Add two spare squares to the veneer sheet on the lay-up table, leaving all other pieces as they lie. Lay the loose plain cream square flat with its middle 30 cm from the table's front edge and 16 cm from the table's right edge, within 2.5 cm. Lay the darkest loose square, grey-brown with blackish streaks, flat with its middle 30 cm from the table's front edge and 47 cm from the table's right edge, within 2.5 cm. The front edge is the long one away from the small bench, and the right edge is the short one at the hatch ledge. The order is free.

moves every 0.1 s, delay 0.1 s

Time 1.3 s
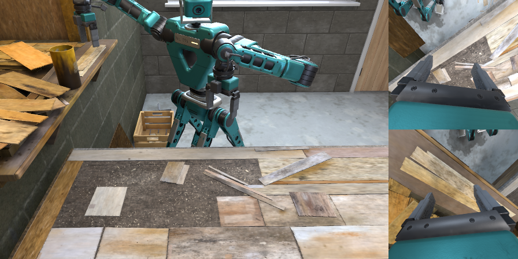C534 R382594569500600500572500430094e395554640 L521624469500600500572500430094e590593481

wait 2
R500499500e501502499 L500499500e500500500
Re501504499 Le500501499
Re502506498 Le499501499
Re502507498 Le499501499
Re503509497 Le499502499
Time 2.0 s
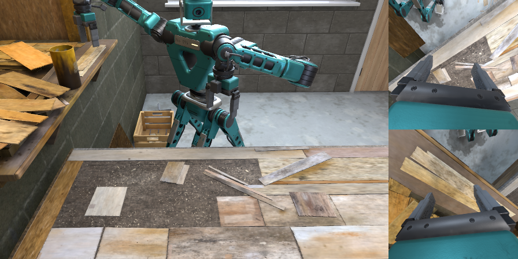C534 R382594569500600500572500430094e396556639 L521624469500600499572500430094e590594480

Re503510496 L500499500e499502500
Re503511496 Le499503500
Re503511495 Le499503500
Re504511495 Le499503501
Re504512495 Le499503502
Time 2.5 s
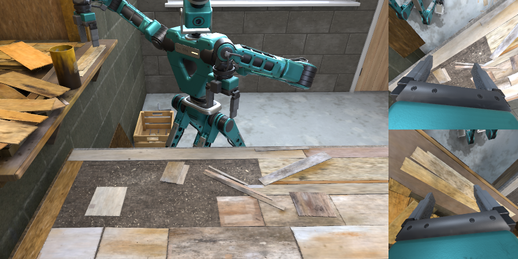C534 R382594569500600500572500430094e398562637 L521624469500600500572500430094e589595480

Re504512494 Le498503502
Re504512494 Le498504502
Re504511494 Le498504502
Re504510494 L500500500e498504502
Re503508495 Le499503502
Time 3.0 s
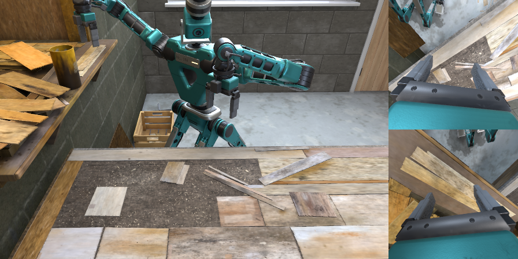C534 R382594569500600500572500430094e400569633 L521624469500600500571500430094e588597481

R500501500e503506496 Le499503502
Re502505497 L500501500
hold
hold
hold
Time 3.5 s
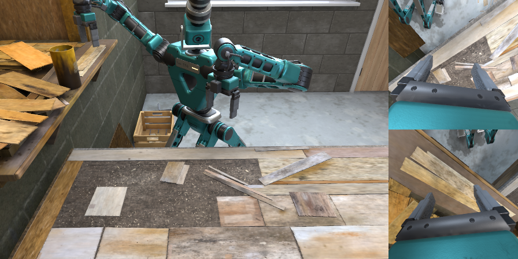C534 R382594569500600500572500430094e401571632 L521624469500600500571500430094e588598482

hold
L499506493498500502500
L498513485495501505500
L497521476491502509500
L496527469489502511500
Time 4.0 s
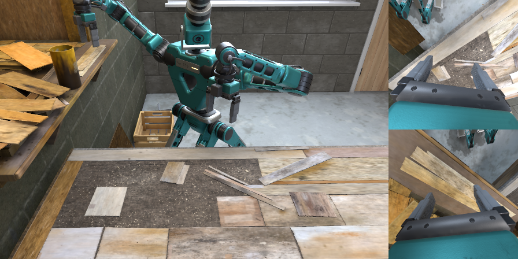C534 R382594569500600500572500430094e401571632 L520629462492599492570500429094e589607481

L495530466488503512500
L494530466488503513500
L491529466488503513500
L488528465488502512500
L481527465488502512500
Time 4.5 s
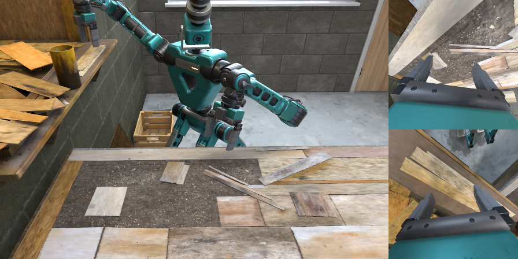C534 R382594569500600500572500430094e401571632 L516645444468591472567500426094e589638483

L474526465489502512500e499525508
L467523468490502511500e497508501
L461518472491502509500
L460511478494501507500
L461506483496500505500e482493482
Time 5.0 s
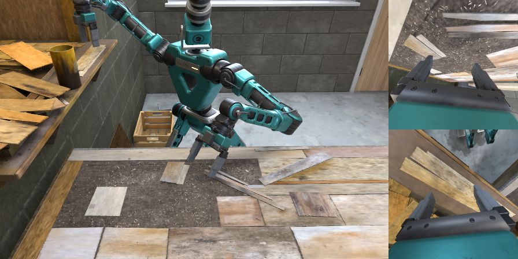C534 R382594569500600500572500430094e401571632 L498657428452578460564500423094e585640481

L460503485497500504500e469511481
L456501487498500503500
L452500489498500503500
L450499490
L449499489498500502500
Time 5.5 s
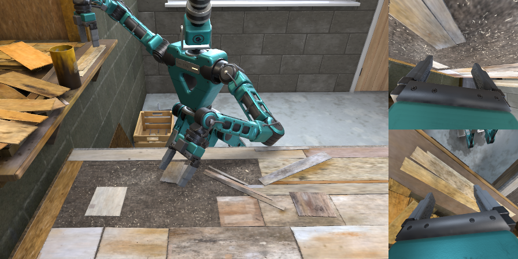C534 R382594569500600500572500430094e401571632 L473657421448573457564500423094e562650471

L449499489498500502500
L450500489499500502500
L450500489499500502500
L452502489498500503500
L456507490496501504500
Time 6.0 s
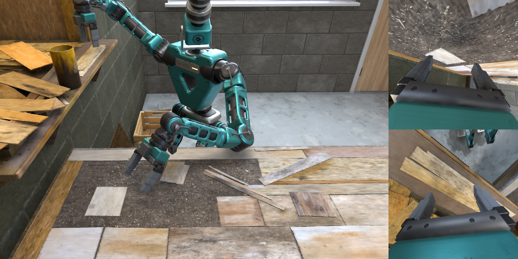C534 R382594569500600500572500430094e401571632 L445658415445570455563500422094e535652468

L467513493495501506500
L483517496495501507500
L496518498497500505500
R501499499 L501501499500500500500
hold
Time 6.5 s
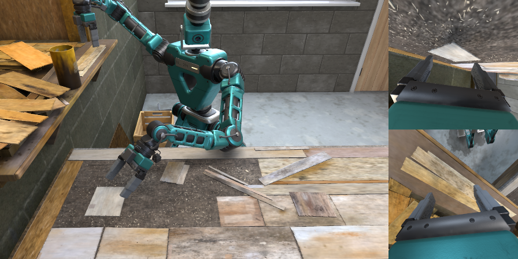C534 R382594569500600500572500430094e401571632 L435660413439563451562499422094e530654470

hold
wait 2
L500502499
L500501499500500500500e503495497
Le506492495
L501500499e507491495
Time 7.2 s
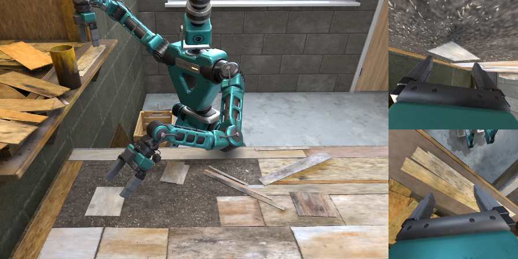C534 R382594569500600500572500430094e401571632 L435660413439563451562499422094e531652468

Le505492496
hold
hold
hold
hold
L500501501500500501500
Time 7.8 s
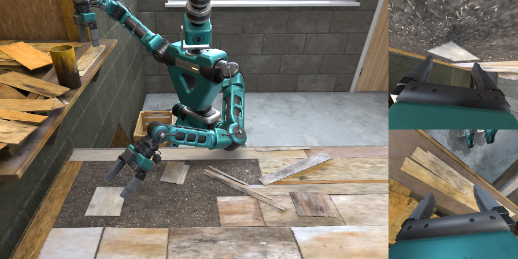C534 R382593569500600500572500430094e401571632 L436660413439563451562499422094e533650467

L500502502500500502500
hold
hold
hold
L500502501
L500503500
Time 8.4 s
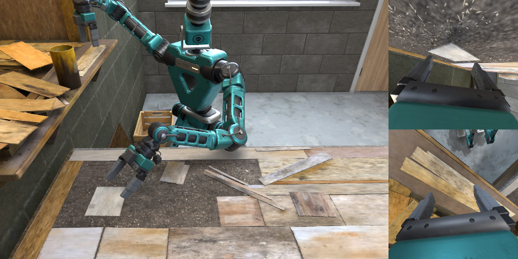C534 R382594569500600500572500430094e401571632 L436660413438562451562500422094e533651468

hold
L500501500
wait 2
L500501500
L500502500
L500502500
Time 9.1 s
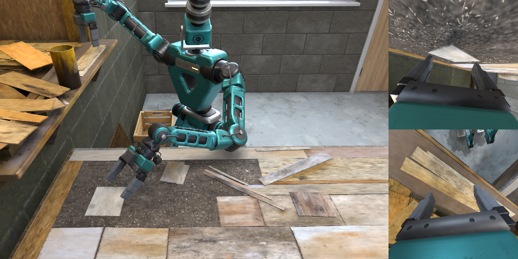C534 R382594569500600500572500430094e401571632 L436661413438562451562500422094e534652468

hold
hold
L500501500
L500503500
hold
hold
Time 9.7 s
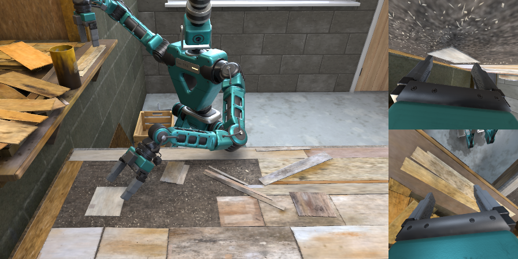C534 R382594569500600500572500430094e401571632 L436662413438562451562500422094e534652468

hold
Le503496498
Le507488494
Le510482492
Le509481492
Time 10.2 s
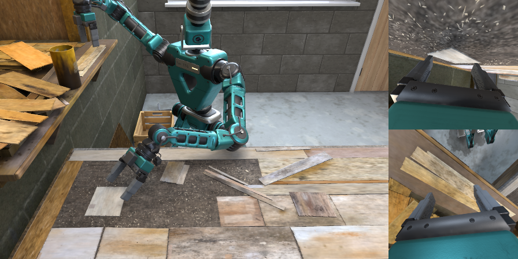C534 R382594569500600500572500430094e401571632 L435662413438561451562500422094e536647466

L501500500e508481493
L501500499e507482494
Le506481494
L501500500e505483495
L501500500
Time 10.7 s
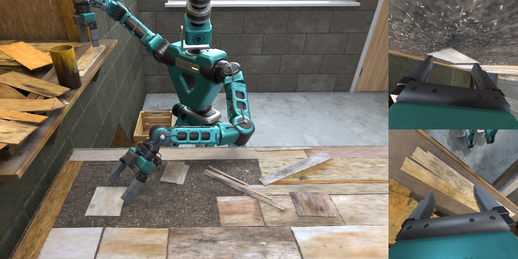C534 R382594569500600500572500430094e401571632 L436662413438561451562500421094e540637463

hold
hold
hold
L500504500
L500508500
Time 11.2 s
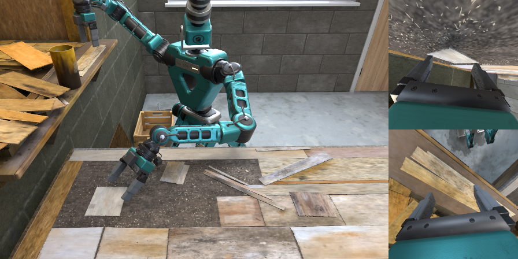C534 R382594569500600500572500430094e401571632 L436663413438562451562500421094e540637463

L500508500
L500506500
hold
hold
hold
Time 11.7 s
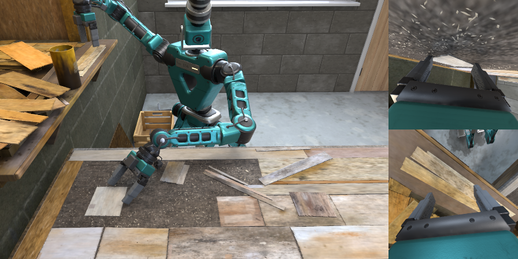C534 R382594569500600500572500430094e401571632 L436666413438561451562500421094e540638463

L500501500
L500503500
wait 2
L500501500
L499500500
L496500498
L492500496
L485500493
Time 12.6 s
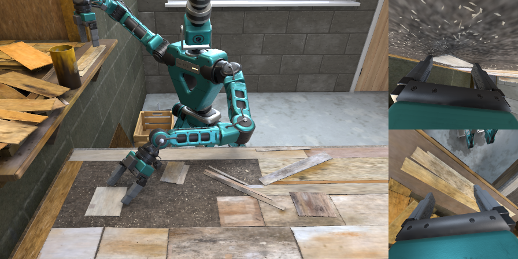C534 R382594569500600500572500430094e401571632 L434666413438562451562500421094e538639463

L479500490
L477500488
L478499488
L483499492
L489500495
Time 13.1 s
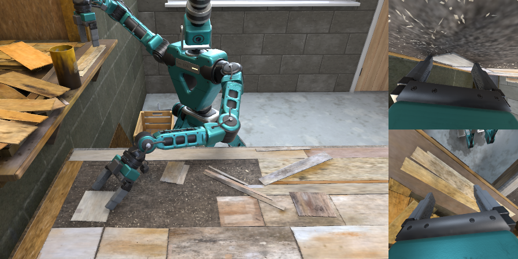C534 R382594569500600500572500430094e401571632 L423666407438562452562500421094e524638464

L497501499
L501501501
L502501501
hold
hold
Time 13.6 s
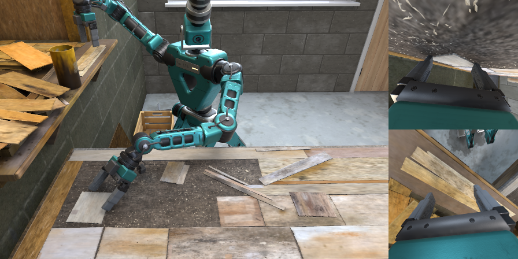C534 R382594569500600500572500430094e401571632 L422666407438561451562500421094e523638464

L502493501500499500500
L505485501
L515478499499498500500
L528479498499497500500
L541487496e539494495
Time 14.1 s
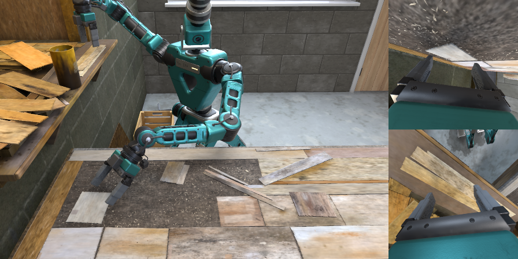C534 R382594569500600500572500430094e401571632 L429658407440561448564499424094e530636463

L549497494500499500500e547494497
L552501494500499500500
L552501494500498500500
L553500494
L553500494501499500500
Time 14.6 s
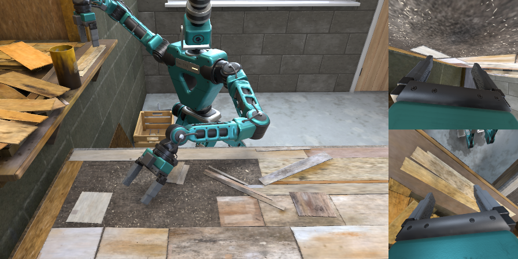C534 R382594569500600500572500430094e401571632 L457657404441560446567499425094e557633464

L552501495501499500500
L552500495500499501500
L553500496500498501500
L552500496500498500500
L552500497
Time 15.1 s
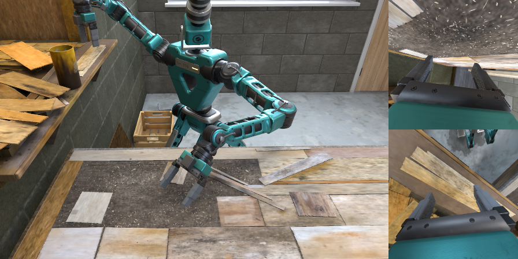C534 R382594569500600500572500430094e401571632 L486657401442560445569500427094e580626473

L553500498500499500500
L554500499
L553500500500499500500
L553500500500498500500
L553500501
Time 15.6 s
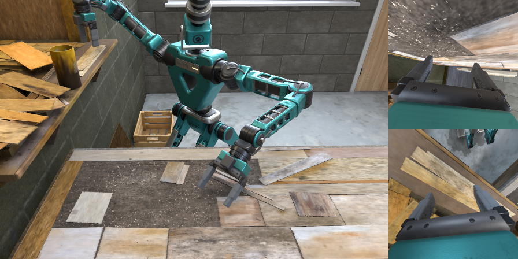C534 R382594569500600500572500430094e401571632 L516657401443560444570499429094e596613487

L553500502500499500500e519488526
L553500502500499500500e517494525
L552500503500499501500
L553501504500499500500
L552501506500499500500
